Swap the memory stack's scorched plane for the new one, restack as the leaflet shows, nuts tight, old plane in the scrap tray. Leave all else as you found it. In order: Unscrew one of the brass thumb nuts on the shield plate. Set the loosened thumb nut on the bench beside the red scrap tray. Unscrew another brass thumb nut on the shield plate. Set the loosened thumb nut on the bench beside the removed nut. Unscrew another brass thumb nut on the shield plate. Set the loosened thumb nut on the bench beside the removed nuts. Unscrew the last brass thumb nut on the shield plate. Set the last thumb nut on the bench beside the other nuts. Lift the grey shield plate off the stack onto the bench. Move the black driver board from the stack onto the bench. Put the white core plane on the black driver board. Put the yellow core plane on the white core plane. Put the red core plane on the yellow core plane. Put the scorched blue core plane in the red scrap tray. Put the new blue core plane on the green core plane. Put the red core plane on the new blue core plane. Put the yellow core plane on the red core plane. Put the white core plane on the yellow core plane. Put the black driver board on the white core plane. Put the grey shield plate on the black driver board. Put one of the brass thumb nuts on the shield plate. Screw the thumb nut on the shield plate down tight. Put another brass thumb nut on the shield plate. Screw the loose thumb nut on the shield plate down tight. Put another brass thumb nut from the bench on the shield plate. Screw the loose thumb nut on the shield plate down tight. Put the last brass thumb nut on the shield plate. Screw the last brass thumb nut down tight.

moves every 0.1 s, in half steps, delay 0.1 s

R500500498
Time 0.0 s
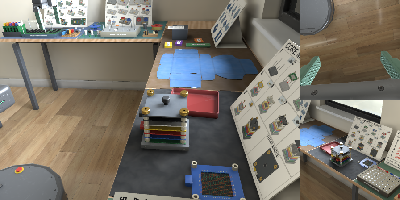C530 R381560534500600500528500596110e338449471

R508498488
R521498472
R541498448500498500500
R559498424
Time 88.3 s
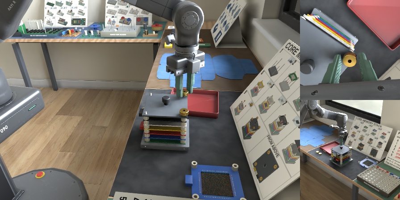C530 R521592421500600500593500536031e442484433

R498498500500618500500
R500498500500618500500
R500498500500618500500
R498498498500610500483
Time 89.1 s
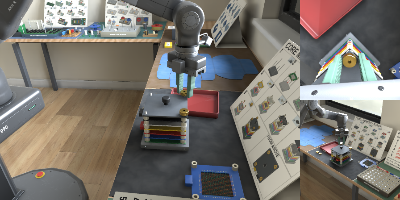C530 R521592421500600500577500437023e443485433

R498498498500386500500
R498498498500382500500
R498498498500380500500
R500498498500382500500
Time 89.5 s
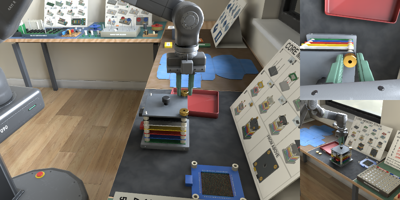C530 R521592421500600500598500520023e442484433

R500498498500382500500
R500498498500382500500
R500498500500382500500
R500498500500380500500
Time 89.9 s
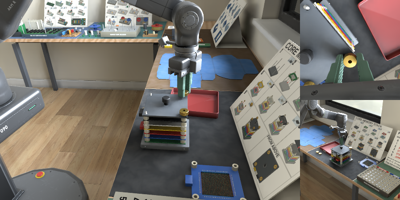C530 R520592421500600500556500583023e443485433

R500498500500380500500
R500498500500382500500
R500498500502382500500
R500498500502382500500
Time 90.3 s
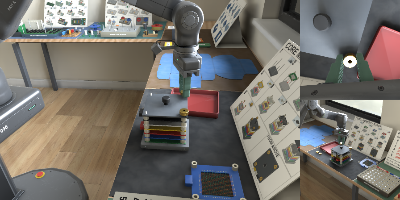C530 R520592421500600500470500595023e443485433

R500498500500382500500
R500498500500380500500
R500498500502380500500
R500498502502382500500
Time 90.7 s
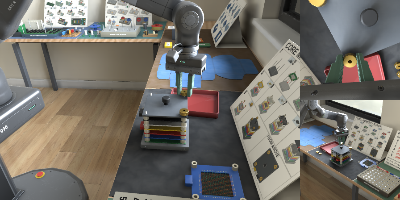C530 R521592420500600500403500525023e443485433

R500498502500382500500
R498498502500382500500
R498498500500382500500
R498498500500380500500
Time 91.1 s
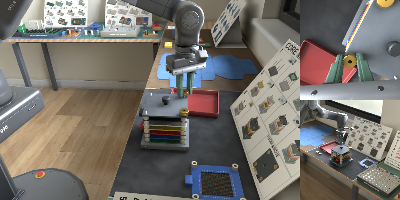C530 R521592420500600500420500440023e443485433

R498498500500380500500
R498498500500390500500
R498498500500432500500
R498498500500476500500
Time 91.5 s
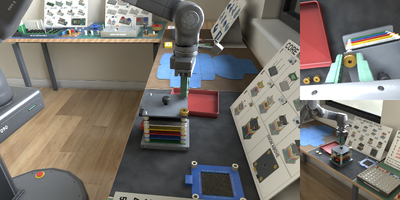C530 R521592421500600499482499402023e442484433

hold
hold
R498498500500502500510
R498498500500512500508
R498498500500552500500
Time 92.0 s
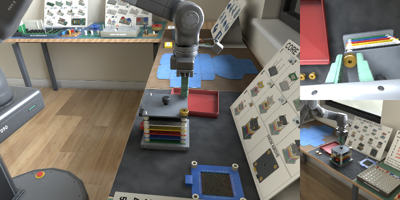C530 R521592421500600499480499402023e442484433

R498498500500596500500
R498498500500614500500
R498498498500618500500
R498498498500618500500
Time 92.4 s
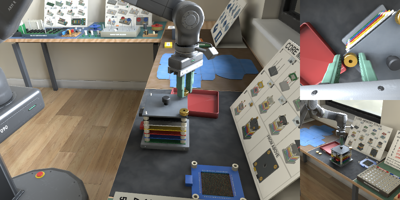C530 R521592421500600500423500437031e443485433

R498498498500618500500
R498498500500618500500
R498498500500618500500
R498498498500616500500
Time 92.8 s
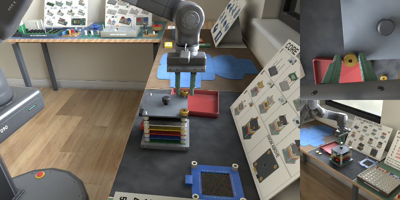C530 R521592421500600500402500521031e443485433

R498498498500616500500
R498498498500618500500
R498498500500618500500
R498498500500618500500
